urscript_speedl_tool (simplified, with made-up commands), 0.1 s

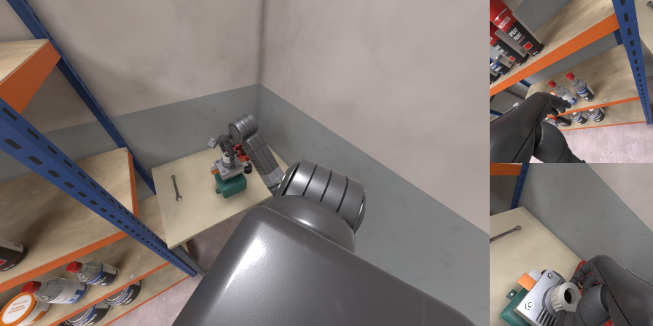R -73 490 494, 2 100 0, -57 1 82, 27, tips 15 17 124, 15 73 125, 6 45 63, -10 42 56, -22 42 51. L -394 574 -69, 0 100 0, 80 0 -60, 96, tips 15 12 123, 21 -106 124, 4 -106 125, -13 -107 122, -28 -104 102. Base. Head -58 47. Camera 717, 0 74 68, 100 0 0

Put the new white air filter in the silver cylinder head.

right: speedl(in_tool([0.000, -0.001, 0.019, 0.00, 0.00, 0.00]), a=5)
right: rq_move(223)
right: set_thumb([0.000, 0.000, 0.000])
right: set_index([0.000, 0.000, 0.000])
right: set_middle([0.000, 0.000, 0.000])
right: set_ring([0.000, 0.000, 0.000])
right: set_little([0.000, 0.000, 0.000])
left: speedl(in_tool([0.000, 0.000, 0.000, 0.00, 0.00, 0.00]), a=5)
left: rq_move(0)
left: set_thumb([0.000, 0.000, 0.000])
left: set_index([0.000, 0.000, 0.000])
left: set_middle([0.000, 0.000, 0.000])
left: set_ring([0.000, 0.000, 0.000])
left: set_little([0.000, 0.000, 0.000])
set_base([0.000, 0.000, 0.00])
set_head([0.00, 0.00])
